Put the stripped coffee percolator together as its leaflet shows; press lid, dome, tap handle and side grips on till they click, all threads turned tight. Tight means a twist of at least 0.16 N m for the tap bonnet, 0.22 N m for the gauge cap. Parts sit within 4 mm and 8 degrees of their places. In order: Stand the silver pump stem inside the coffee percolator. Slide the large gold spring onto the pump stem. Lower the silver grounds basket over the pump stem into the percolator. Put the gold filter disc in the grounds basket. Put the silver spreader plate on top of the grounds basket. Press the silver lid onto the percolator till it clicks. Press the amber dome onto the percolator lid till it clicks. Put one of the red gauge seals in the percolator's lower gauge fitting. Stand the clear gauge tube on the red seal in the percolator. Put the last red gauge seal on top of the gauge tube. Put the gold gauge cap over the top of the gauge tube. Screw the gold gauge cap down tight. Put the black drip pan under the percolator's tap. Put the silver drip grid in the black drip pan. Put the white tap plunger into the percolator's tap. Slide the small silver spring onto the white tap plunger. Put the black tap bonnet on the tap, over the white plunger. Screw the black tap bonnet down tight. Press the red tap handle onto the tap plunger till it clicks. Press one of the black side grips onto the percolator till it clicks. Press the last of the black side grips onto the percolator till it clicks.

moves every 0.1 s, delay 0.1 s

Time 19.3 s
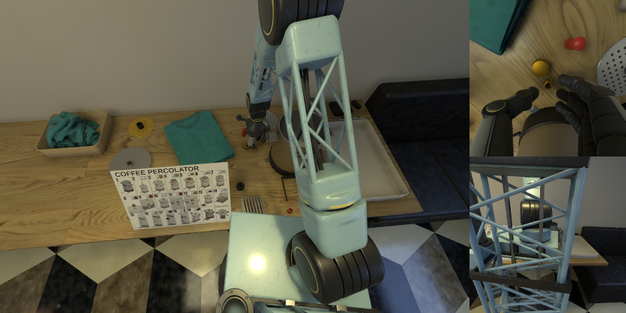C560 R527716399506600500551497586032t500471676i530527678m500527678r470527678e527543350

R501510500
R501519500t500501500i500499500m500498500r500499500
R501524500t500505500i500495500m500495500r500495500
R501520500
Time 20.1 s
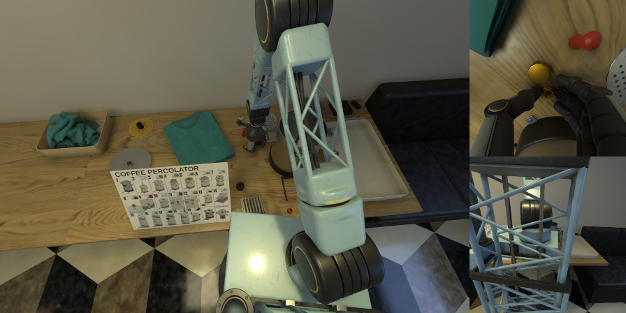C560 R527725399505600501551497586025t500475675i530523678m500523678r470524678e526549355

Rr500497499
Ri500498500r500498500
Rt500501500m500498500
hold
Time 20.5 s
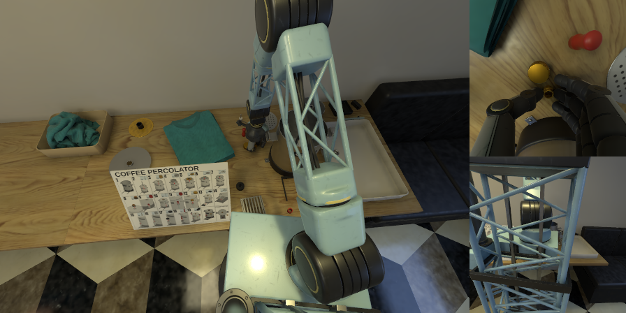C560 R527725399505600501551497586017t500480674i530520677m500521677r470521677e526549355

hold
R500484501m500497499
R502466503
R508448512t500502500
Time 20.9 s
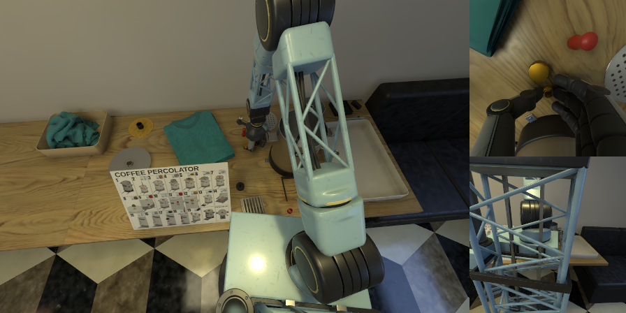C560 R527724399505600501551497586018t500480674i530520677m500520678r470520677e526548354

R515440521t500501500
R519435530499501500500t500502500
R521434531499502500500i500499500r500499500
R520434531t500503499
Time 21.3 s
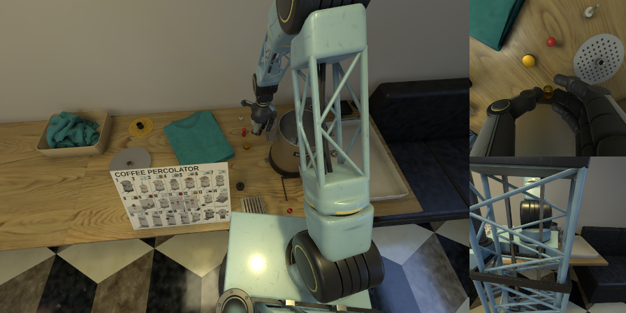C560 R532701407505600501551496586017t500479675i530520677m500520678r470520677e532534343

R521435530500501500500
R524434525500502500500t500504499i500498500m500496499r500498500
R528436516
R535444494500502500500
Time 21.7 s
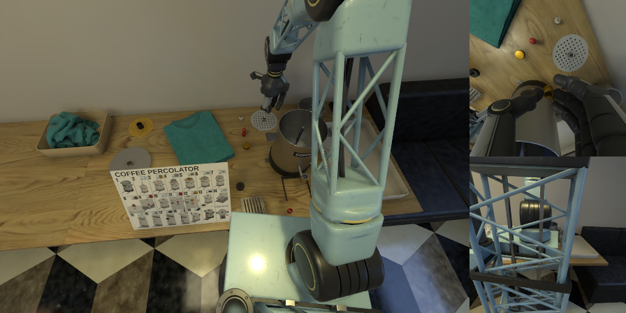C560 R542671419505600501554497584016t500481675i530518677m500520678r470518677e539525334

R541456471499502500500m500495499
R543471451499502500500i500499500m500494499
R540484442
R538492438500501500500t500504499r500499500
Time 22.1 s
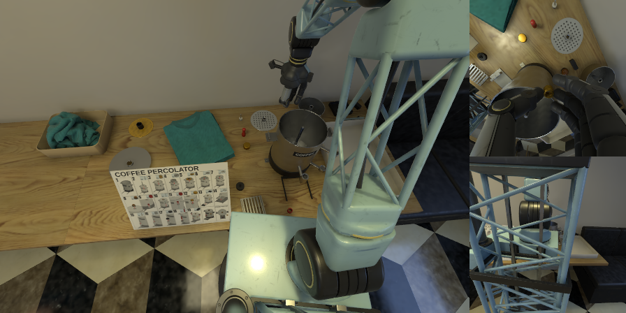C560 R558655406505600500556497583016t500481675i530517677m500520678r470517677e547514319

R536494439
R529500452499501500500i500499500
R519507468m500494498
R508508486
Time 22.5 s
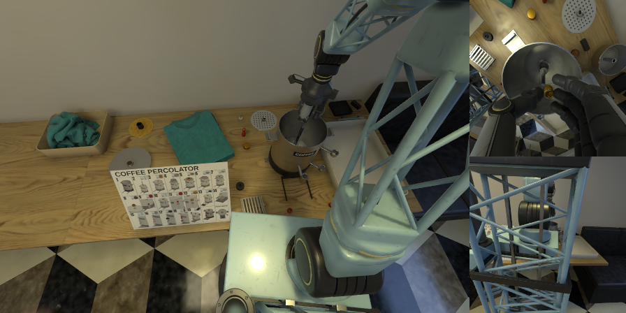C560 R571653385505600501557497582016t500481675i530516677m500520678r470517677e553506301

hold
Rt500503499
Rt500501500i500502500m500495498r500501500
hold
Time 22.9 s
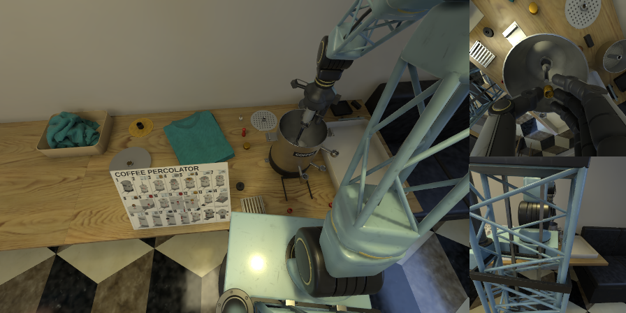C560 R572655382505600500557497582016t500481675i530516677m500520678r470516677e554506300

Rt500501500m500496499
R498504500501500499500
R494510500502500498500
R493513500502500497500
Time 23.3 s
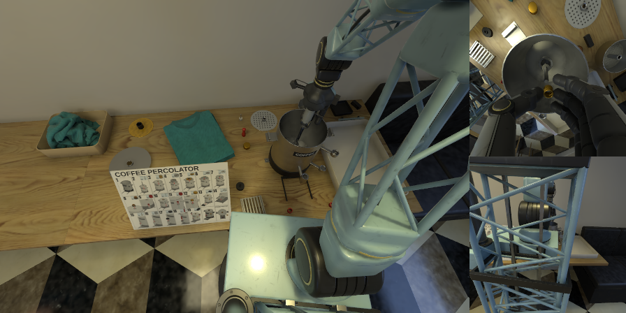C560 R572656382506600501557496582017t500480675i530518677m500520678r470517677e553506300

R496513500
R499512500
R500512500
R500514500
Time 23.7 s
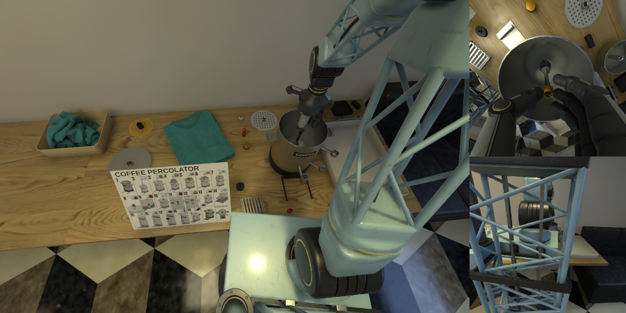C560 R570661382508600502557494582017t500480675i530518677m500520678r470517677e552507303

R500518499
R500527500
R500536500
R500542500
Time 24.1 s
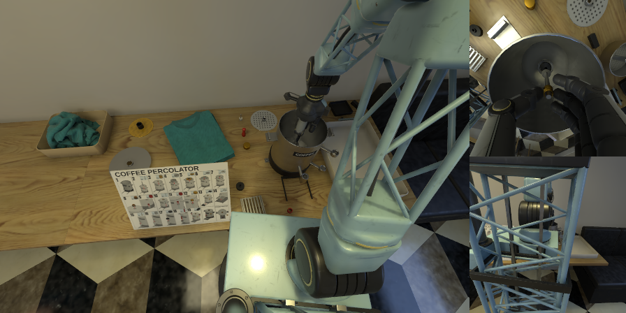C560 R570670382508600502557494582017t500480675i530518677m500520678r470517677e552509309

R500544499
R500540499t500503499i500499500m500495499
R500532499t500504499r500499500
R500521500t500502499m500498499
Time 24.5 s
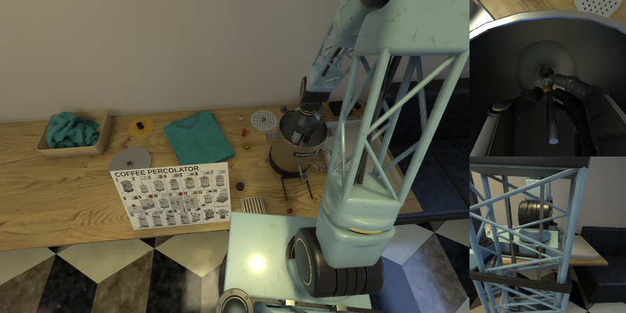C560 R570687382508600502557494582016t500480675i530517677m500520679r470517677e552517323

Rt500499500i500501500m500500499r500501500
R500502500m500501500
Ri500502500m500501500r500502500
Rt500498500i500502500m500501500r500502500
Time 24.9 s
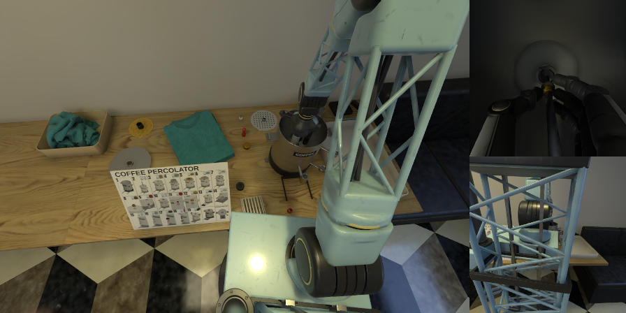C560 R570691382508600502557494582018t500479675i530518677m500521678r470518677e552520328

Ri500502500m500502500r500502500
Rt500496500i500504500m500503500r500504500
Rt500496500r500504500
Ri500503501
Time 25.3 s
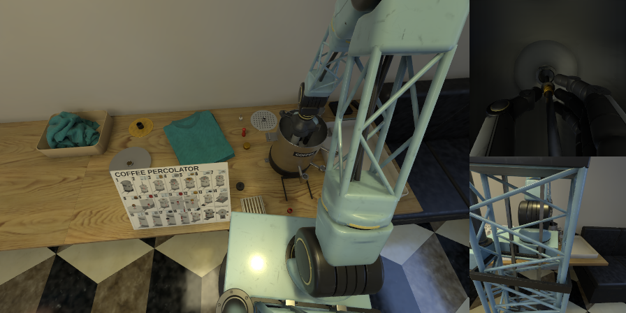C560 R570691382508600502557494582023t500477675i530521677m500523678r470521677e552520328

Ri500502501r500502501
Ri500502501
Rt500499500
hold
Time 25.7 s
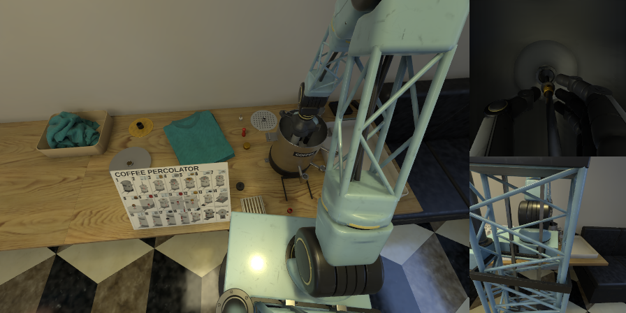C560 R570691382508600502557494582026t500475675i530523678m500524679r470524678e552520328

hold
R500484500
R500466500
R500448500
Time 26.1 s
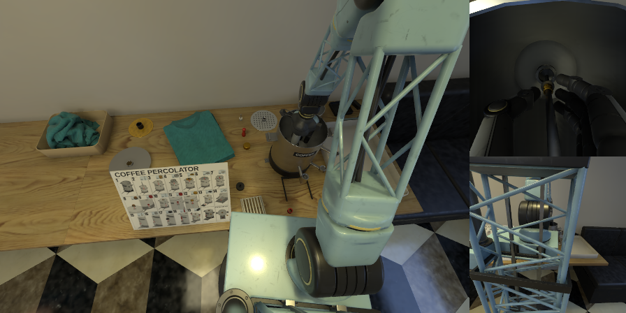C560 R570689382508600502557494582027t500474676i530524678m500524679r470524678e552519326

R500440500t500498501i500502500m500501500r500502500
R501435502t500496501i500504500m500504500r500504500
R503437506499499500500t500496500i500504500r500504500
R514457527499496501500
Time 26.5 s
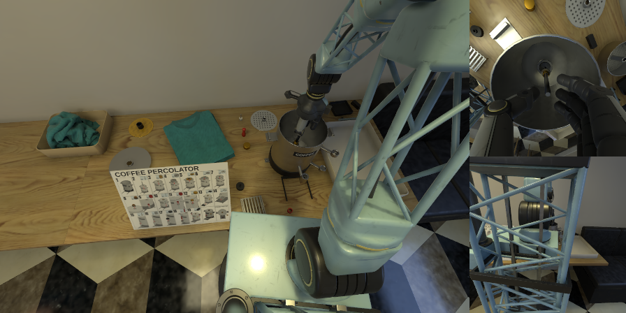C560 R571663383508600503556493582031t500472676i530526678m500526679r470526678e552509307

R525481550499492501500
R532498564499489501500
R533503565500487501500
R532508561501485501500
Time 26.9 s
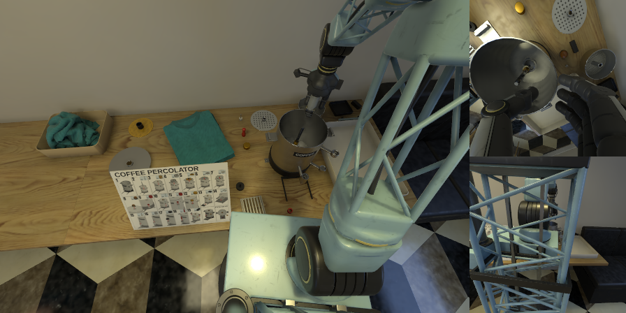C560 R580654402506600502546495588035t500470676i530528678m500528679r470528678e555510311

R531517559501484501500
R529529556501484501500
R527538552501484501500
R525546547501484502500
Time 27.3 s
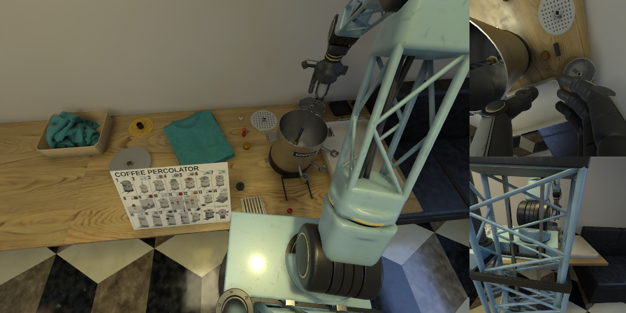C560 R592662425504600503526496596035t500470676i530528678m500528679r470528678e564522331

R523551544501484502500
R522554542502485501500
R521555541502486501500
R521554540501488501500
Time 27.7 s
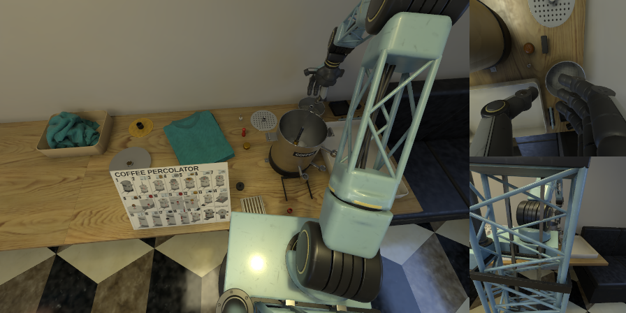C560 R601682443501600504505496600035t500470676i530528678m500528679r470528678e575540349

R520552539501490501500
R515546530501492500500
R509538519502495500500
R504523509
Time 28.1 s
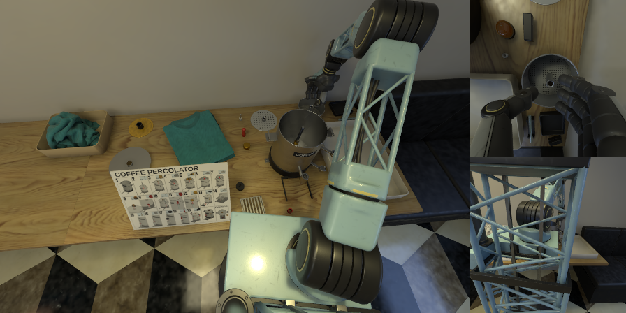C560 R608701457500600503491497600035t500470676i530528678m500528679r470528678e584562363

R502510502
hold
hold
R499511500
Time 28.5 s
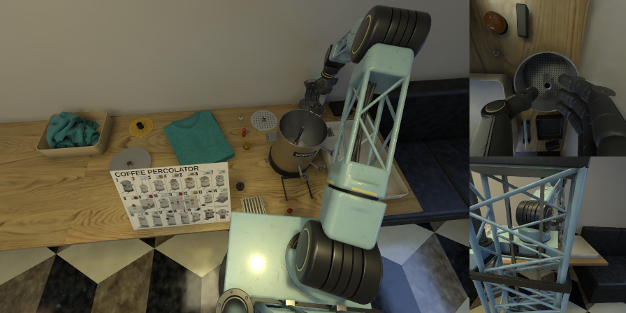C560 R609705458500600505491495599035t500470676i530528678m500528679r470528678e586567365

R498522499t500501500i500498500m500497500r500498500
R498528499t500505500i500495500m500495500r500495500
R499523500
R500513500t500502500i500499500m500498500r500498500
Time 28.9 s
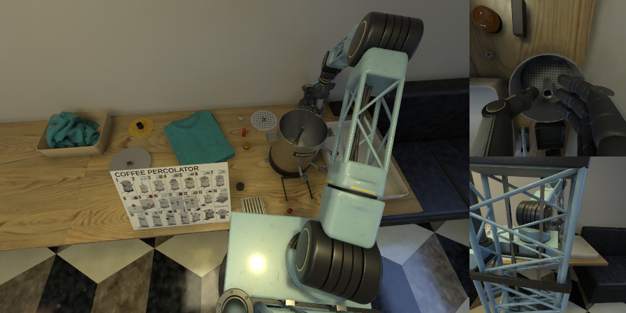C560 R609714458500600505491495599030t500472676i530525678m500525679r470525678e586571367

Rt500504499i500497499m500496499r500497499
Rt500501500i500499500m500499500r500499500
Ri500498500m500497500r500498500
Rt500504500i500496500m500495500r500495500
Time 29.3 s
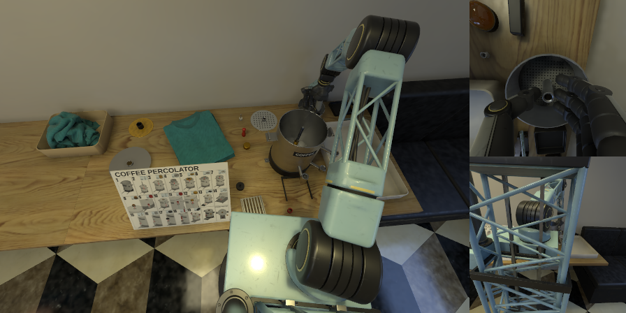C560 R609716458500600505491495599024t500475675i530523678m500522678r470523678e586573368

Ri500495500m500494500
Rt500504500i500495500m500499499r500495500
Rt500499500i500495500r500495500
Rt500501500i500500499m500497499r500500499
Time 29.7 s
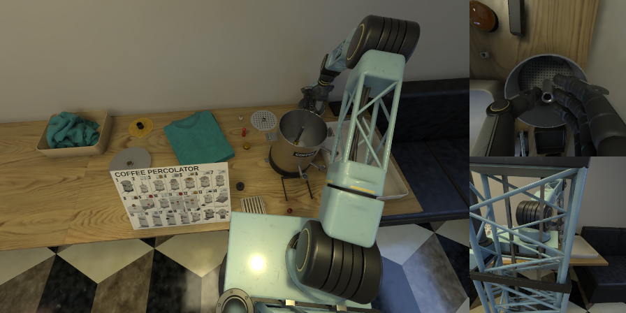C560 R609716458500600505491495599019t500477676i530519678m500520679r470518678e586573368

Rt500503499i500500499m500495499r500500499
Rt500507498i500499499m500494499r500499499
Rt500507498m500494499
hold
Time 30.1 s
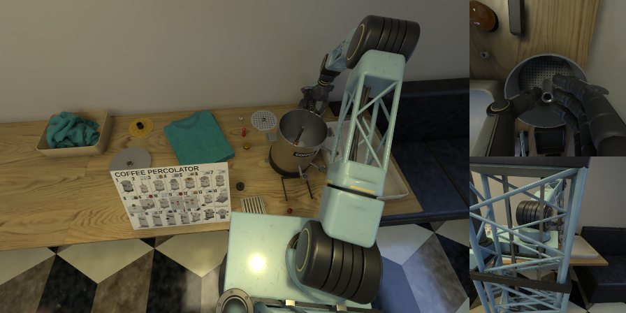C560 R609716458500600505491495599018t500478675i530517677m500519678r470516677e586573368

Rt500506498i500498500m500493498r500498500
Rt500506498
hold
R500498500t500507498
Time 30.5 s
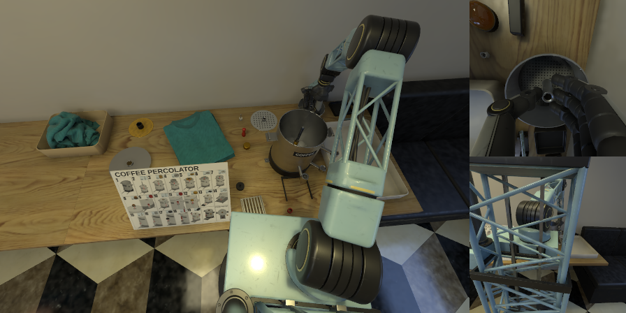C560 R609716458500600505491495599018t500479675i530515677m500520679r470514677e586573368

R500484500
R499468498
R497450489
R494445479i500499500m500491498r500499500
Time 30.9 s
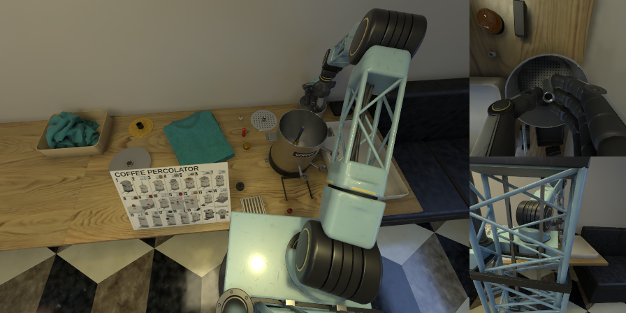C560 R608708457500600505491495599017t500480675i530515677m500520679r470514677e585569366

R493455472
R492472470
R495489480
Ri500499500m500490497r500499500
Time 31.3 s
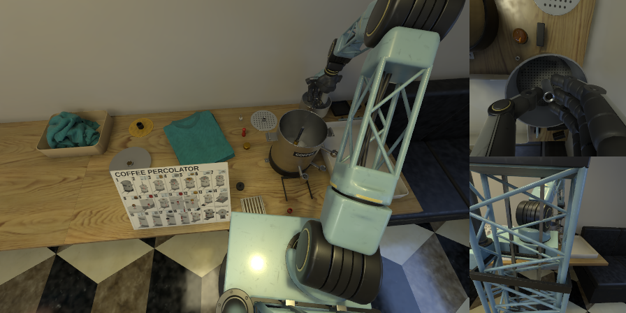C560 R605692446500600506491494599017t500480675i530514677m500520680r470513677e583552357

R500500499
hold
R500499500499500500500
B498500495
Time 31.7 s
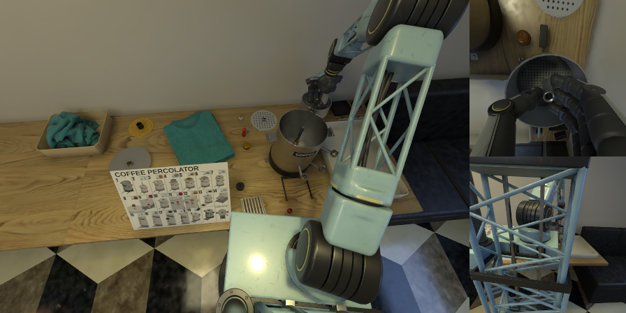C560 R605692446500600505491495599017t500480675i530513677m500520680r470512677e583550355

B494500487
B490500476
R502498498 B486500467
B482501458
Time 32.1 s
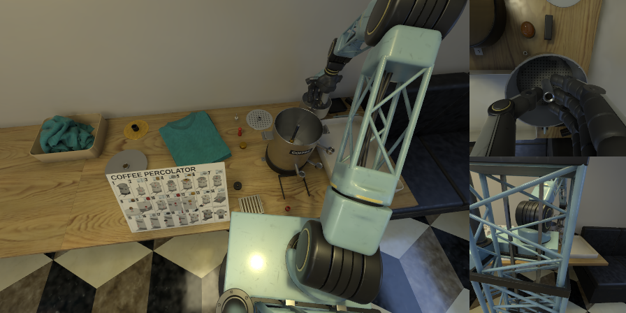C560 R605692446500600504491496599017t500480675i530513677m500520680r470512677e581550357

B478501449
R502499499 B474501442
B472502436
Rm500489496 B469502429
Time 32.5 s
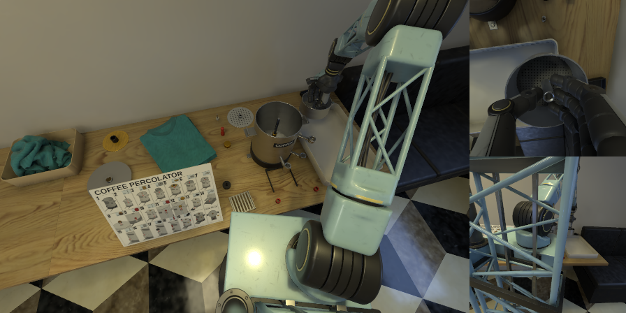C560 R606692446500600504491496599017t500480675i530513677m500520680r470512677e580550358

R502499499 B467502424
B465502422
B465503419
B465503418
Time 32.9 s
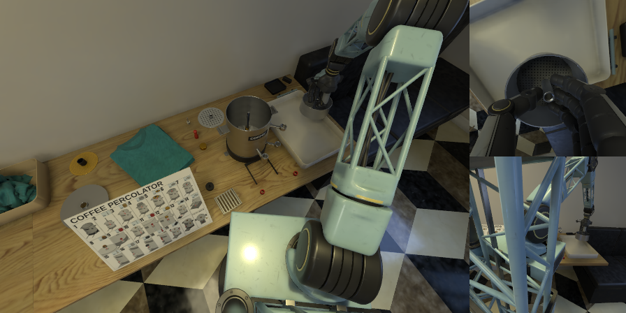C560 R606692446500600504491496599017t500480675i530513677m500520679r470512677e580550358

B465503419
B465503422
B466503424
B468502428
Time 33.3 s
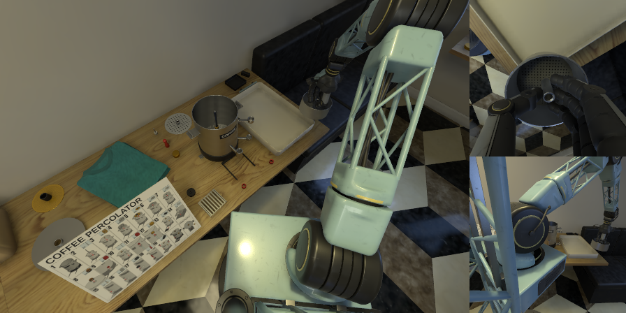C560 R606692446500600504491496599017t500480675i530513677m500520679r470512677e580550358

B470502433
R498499500 B473502438
B476502444
B480501454
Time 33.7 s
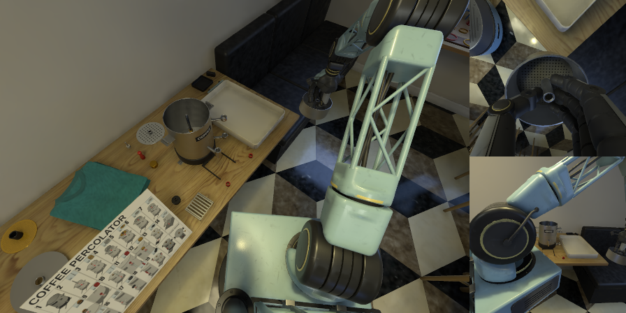C560 R606692446500600504491496599017t500480675i530513677m500520679r470512677e581550358

R498500501 B483501463
B487501472
B491501480
R499499500 B496501490
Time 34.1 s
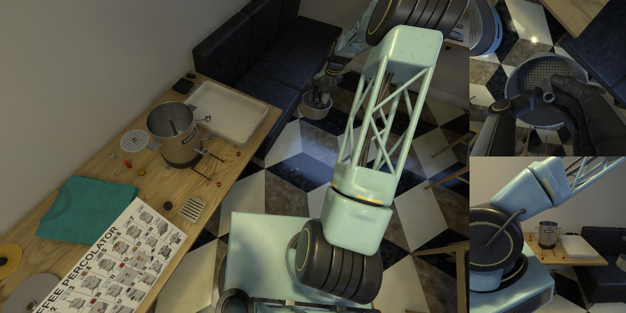C560 R606692446499600504491496599017t500480675i530513677m500520679r470512677e582550356

B496501501
R498499501 B490500515
B481500529
R498498499 B471499544
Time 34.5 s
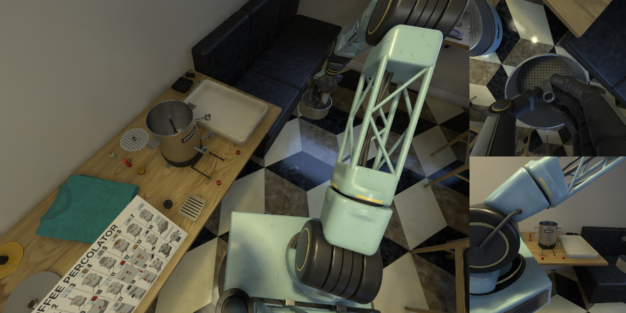C560 R605692446499600504491496599017t500480675i530513677m500520679r470512677e584550356

R498499499 B464499556
R497499499 B457498567
R499498499 B453497573
R498499500 B449496578
